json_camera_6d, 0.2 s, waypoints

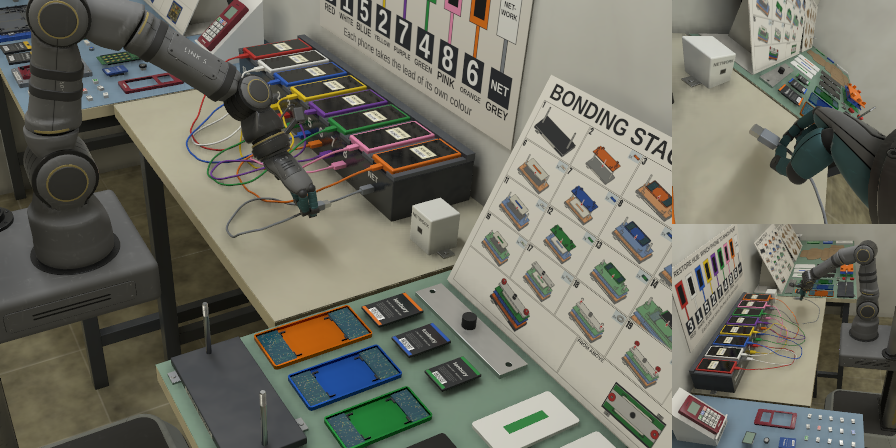R -48 -16 1398, 18 76 62, 49 48 -73, 0, tips 15 33 90, 16 44 91, 6 37 53. Base. Camera 802, 2 -84 -54
{"arm": {"position": [-0.048, -0.016, 1.398], "rotation": [0.856, -0.431, 0.286, 0.486, 0.480, -0.730], "gripper": 0.000, "thumb": [0.015, 0.033, 0.090], "index": [0.016, 0.044, 0.091], "middle": [0.006, 0.037, 0.053]}, "base": [0.000, 0.000, 0.000]}

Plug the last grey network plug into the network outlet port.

{"arm": {"position": [-0.001, 0.006, 1.384], "rotation": [0.856, -0.437, 0.277, 0.483, 0.481, -0.732], "gripper": 0.000, "thumb": [0.018, 0.051, 0.077], "index": [0.020, 0.026, 0.077], "middle": [0.006, 0.037, 0.053]}, "base": [0.000, 0.000, 0.000]}
